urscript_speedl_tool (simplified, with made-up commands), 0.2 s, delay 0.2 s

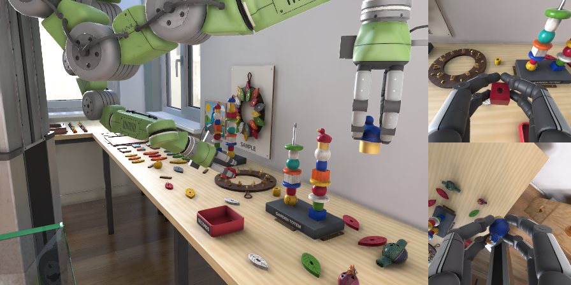R 230 83 457, 0 100 0, -42 0 -91, 17, tips 18 -15 144, 18 18 145, -18 12 144, -18 -17 145. L 52 297 972, 77 50 40, 47 -1 -89, 0, tips 18 8 143, 18 -7 142, -18 -21 146, -18 23 147. Base. Camera 1191, 0 22 98, 100 -1 0

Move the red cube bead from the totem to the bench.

right: speedl(in_tool([0.000, 0.000, 0.000, 0.00, 0.00, 0.00]), a=5)
right: rq_move(250)
right: set_thumb([0.000, 0.000, 0.000])
right: set_index([0.000, 0.000, 0.000])
right: set_middle([0.000, 0.000, 0.000])
right: set_ring([0.000, 0.000, 0.000])
left: speedl(in_tool([-0.162, -0.020, 0.066, -0.05, 0.00, 0.03]), a=5)
left: rq_move(255)
left: set_thumb([0.000, 0.000, 0.000])
left: set_index([0.000, 0.000, 0.000])
left: set_middle([0.000, 0.000, 0.000])
left: set_ring([0.000, 0.000, 0.000])
set_base([0.000, 0.000, 0.00])
